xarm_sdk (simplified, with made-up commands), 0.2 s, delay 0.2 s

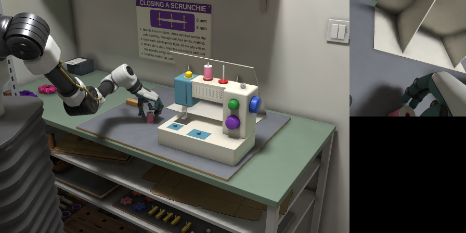R 560 -413 853, 0 0 -100, 41 -91 0, 40, tips 15 19 124, 24 75 125, 6 74 125, -10 40 66, -21 39 60. Base. Camera -1001 -657 1570, 90 8 -42, 8 -100 -2
arm.set_servo_cartesian([559.6, -412.9, 853.1, -180.0, -0.2, 24.0])
arm.set_gripper_position(354)
arm.move_thumb(15.1, 19.1, 124.3)
arm.move_index(24.0, 74.5, 125.1)
arm.move_middle(5.8, 73.7, 125.1)
arm.move_ring(-9.7, 40.3, 66.1)
arm.move_little(-21.4, 38.9, 59.6)
base.move(0.0, 0.0, 0.0)

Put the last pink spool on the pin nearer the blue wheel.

arm.set_servo_cartesian([559.5, -413.0, 853.4, -180.0, -0.2, 24.0])
arm.set_gripper_position(234)
arm.move_thumb(15.2, 26.5, 124.3)
arm.move_index(24.0, 67.7, 125.1)
arm.move_middle(6.6, 65.1, 125.1)
arm.move_ring(-9.7, 40.4, 65.6)
arm.move_little(-21.2, 38.8, 59.7)
base.move(0.0, -0.1, 0.0)
